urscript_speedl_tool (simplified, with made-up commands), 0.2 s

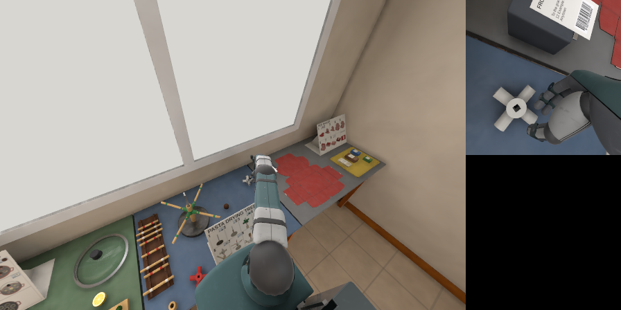R 142 940 752, -60 80 -8, 79 60 11, 25, tips 15 27 125, 24 66 126, 7 67 126. Base. Camera 1001, 0 67 74, 100 0 0

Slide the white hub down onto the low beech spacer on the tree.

speedl(in_tool([-0.005, 0.040, 0.070, 0.00, -0.01, -0.02]), a=5)
rq_move(190)
set_thumb([0.000, 0.000, 0.000])
set_index([0.000, 0.000, 0.000])
set_middle([0.000, 0.000, 0.000])
set_base([0.000, 0.000, 0.00])
